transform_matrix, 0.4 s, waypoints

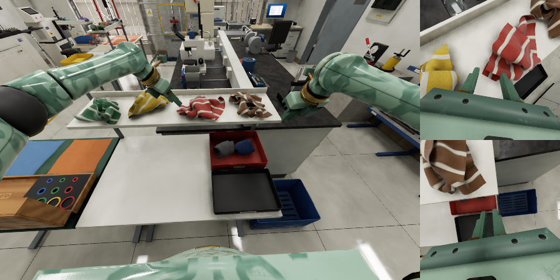R 511 -313 357, 36 4 -93, 9 -100 -1, 13. L 639 118 357, 25 -43 -87, -73 -67 13, 46. Base. Head -3 48. Camera 112 -4 688, 67 -3 -74, -5 -100 0
right matrix: 0.927 0.088 0.365 0.511 0.079 -0.996 0.039 -0.313 0.367 -0.007 -0.930 0.357; gripper: 0.013
left matrix: 0.635 -0.732 0.247 0.639 -0.603 -0.669 -0.435 0.118 0.483 0.127 -0.866 0.357; gripper: 0.046
base: 0.000 0.000 0.000
head: -0.051 0.836

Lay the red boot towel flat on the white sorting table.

right matrix: 0.927 0.088 0.365 0.510 0.079 -0.996 0.039 -0.313 0.367 -0.007 -0.930 0.357
left matrix: 0.905 -0.363 0.222 0.640 -0.227 -0.854 -0.469 0.113 0.360 0.374 -0.855 0.352
head: -0.054 0.838
